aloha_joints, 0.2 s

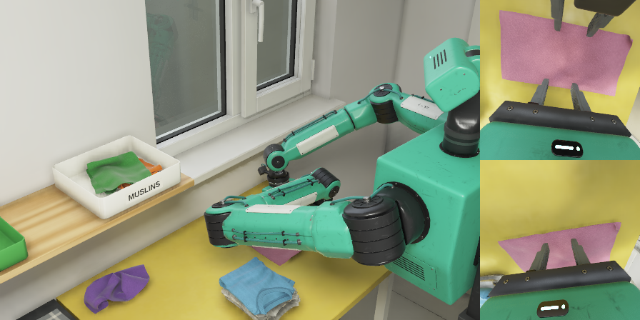R joints 87 15 -115 75 104 -71 -125, 606 -57 820, -21 0 -98, 1 -100 0, 46. L joints 69 12 -95 102 55 -86 92, 494 -50 820, 21 1 -98, -1 -100 -1, 46. Torso joints 654. Base. Camera -458 1077 1907, 65 -58 -49, -67 -75 0
[1.197, 0.216, -1.667, 1.775, 0.960, -1.496, 1.607, 0.42, 1.516, 0.264, -2.000, 1.314, 1.824, -1.240, -2.174, 0.42, 0.654, 0.000, 0.000, 0.000]

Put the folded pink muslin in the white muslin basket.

[1.180, 0.213, -1.676, 1.760, 0.941, -1.481, 1.604, 0.42, 1.496, 0.259, -2.001, 1.299, 1.811, -1.229, -2.178, 0.42, 0.653, 0.000, 0.000, 0.000]
